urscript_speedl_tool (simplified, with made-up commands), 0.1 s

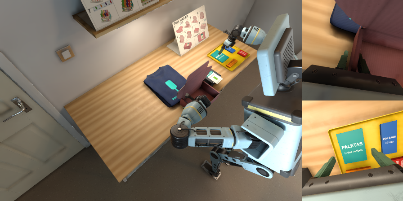R 636 1003 1168, -10 99 11, 74 0 68, 110. L 257 1063 623, -31 89 34, 74 0 67, 28. Base. Camera 1090, 0 84 54, 100 0 0

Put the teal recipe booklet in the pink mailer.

right: speedl(in_tool([0.000, 0.000, 0.000, 0.00, 0.00, 0.00]), a=5)
right: rq_move(1)
left: speedl(in_tool([0.012, -0.005, -0.129, 0.00, 0.00, 0.00]), a=5)
left: rq_move(190)
set_base([0.000, 0.000, 0.00])
